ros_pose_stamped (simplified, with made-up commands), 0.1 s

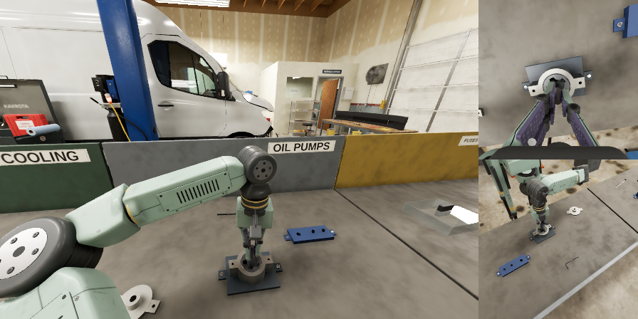R 553 -107 89, 0 0 -100, -23 -97 0, 9. Base. Camera 248 -16 465, 92 -16 -35, -17 -98 0
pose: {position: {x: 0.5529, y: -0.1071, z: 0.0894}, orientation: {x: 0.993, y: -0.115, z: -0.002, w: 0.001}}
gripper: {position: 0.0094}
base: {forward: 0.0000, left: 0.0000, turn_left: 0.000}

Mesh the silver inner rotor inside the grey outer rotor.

pose: {position: {x: 0.5529, y: -0.1071, z: 0.0824}, orientation: {x: 0.993, y: -0.115, z: -0.002, w: 0.001}}
gripper: {position: 0.0000}
base: {forward: -0.0001, left: 0.0000, turn_left: 0.000}
